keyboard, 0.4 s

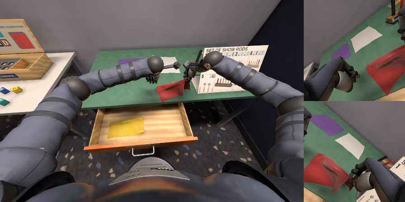R 223 442 491, -3 100 0, -13 0 99, 0, tips 16 40 123, 24 54 126, 4 55 125, -12 48 122, -27 51 109. L 19 443 464, 3 100 0, 14 0 -99, 0, tips 14 -50 116, 24 -47 125, 4 -49 124, -13 -52 122, -28 -54 109. Base. Head -3 54. Camera 1380, 0 81 58, 100 0 0

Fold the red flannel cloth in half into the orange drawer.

L> d9 f18 w15 k3 l1 z53 thumb 1 27 2 index 0 -23 1 middle 0 -22 0 ring 1 -23 0 little 0 -24 0
